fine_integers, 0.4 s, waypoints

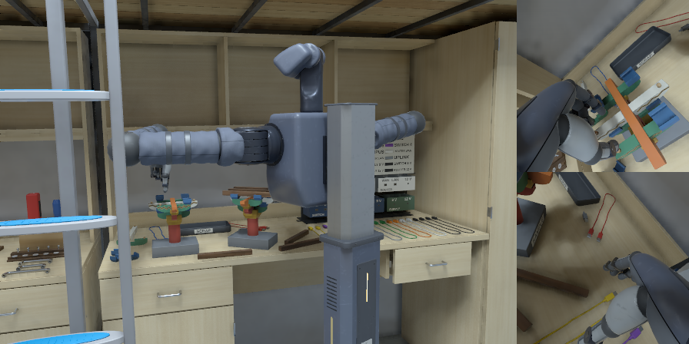R 383 -326 156, -18 20 -96, 96 26 -12, 96, tips 15 -12 123, 21 106 124, 4 106 125, -13 107 122, -28 104 102. L 520 289 254, 1 1 -100, -90 44 0, 26, tips 15 -19 125, 15 -75 126, 6 -43 74, -10 -41 66, -21 -39 60. Base. Camera -918 893 478, 81 -58 -11, -58 -81 -2
38302,-32557,15622,-17573,-22685,-753,9600,1493,-1206,12305,2112,10567,12423,394,10634,12532,-1255,10670,12162,-2816,10437,10222,51972,28866,25423,-16572,26548,69,2568,1457,-1855,12470,1482,-7543,12595,622,-4302,7419,-1004,-4069,6601,-2099,-3936,5967,0,0,0

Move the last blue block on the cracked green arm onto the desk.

38308,-32565,15610,-17574,-22683,-761,9600,1492,-1200,12307,2112,10562,12425,393,10631,12533,-1256,10666,12164,-2816,10434,10224,47392,22840,24714,-17580,26036,-56,2603,1469,-1852,12472,1477,-7521,12592,618,-4326,7368,-1010,-4068,6594,-2067,-3938,5985,0,0,0
